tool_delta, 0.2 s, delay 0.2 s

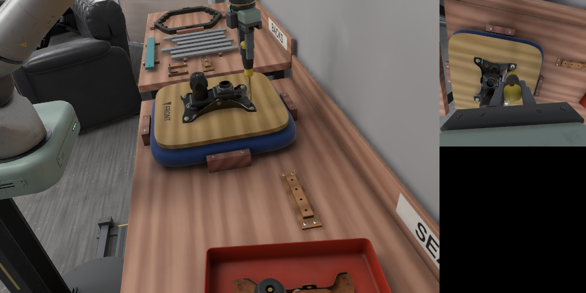R 34 363 941, 0 100 0, 37 0 -93, 31. Base. Camera 624, -7 58 81, 99 11 0

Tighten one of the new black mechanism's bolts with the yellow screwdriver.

R500500507500500495491 B500500500
